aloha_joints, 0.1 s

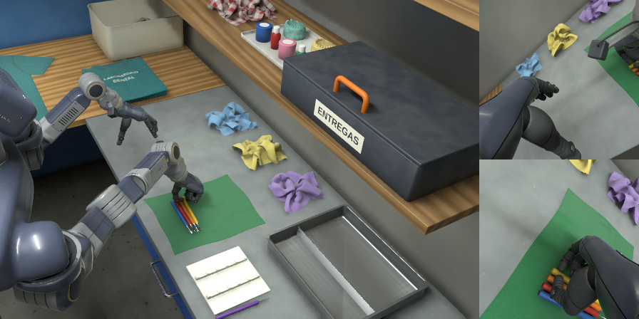R joints -52 75 43 5 -60 -64 53, 515 253 2, -25 0 -97, 97 1 -25, 0, tips 17 36 106, 19 56 107, 6 44 64, -10 42 57, -22 41 52. L joints 86 54 -56 102 58 -88 -6, 434 448 153, 0 0 -100, -100 0 0, 96, tips 15 12 123, 21 -106 124, 4 -106 125, -13 -107 122, -28 -104 102. Torso joints 549. Base. Camera 99 -885 1126, 37 69 -62, 89 -44 4
[1.510, 0.936, -0.974, 1.780, 1.020, -1.531, -0.109, 1.00, 0.015, 0.012, 0.123, 0.021, -0.106, 0.124, 0.004, -0.106, 0.125, -0.013, -0.107, 0.122, -0.028, -0.104, 0.102, -0.900, 1.306, 0.756, 0.090, -1.053, -1.113, 0.927, 0.00, 0.017, 0.036, 0.106, 0.019, 0.056, 0.107, 0.006, 0.044, 0.064, -0.010, 0.042, 0.057, -0.022, 0.041, 0.052, 0.549, 0.000, 0.000, 0.000]

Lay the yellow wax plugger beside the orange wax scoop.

[1.510, 0.937, -0.974, 1.780, 1.021, -1.531, -0.110, 1.00, 0.015, 0.012, 0.123, 0.021, -0.106, 0.124, 0.004, -0.106, 0.125, -0.013, -0.107, 0.122, -0.028, -0.104, 0.102, -0.900, 1.306, 0.755, 0.089, -1.054, -1.112, 0.928, 0.01, 0.017, 0.034, 0.106, 0.019, 0.058, 0.107, 0.006, 0.044, 0.064, -0.011, 0.042, 0.057, -0.022, 0.041, 0.052, 0.549, 0.000, 0.000, 0.000]
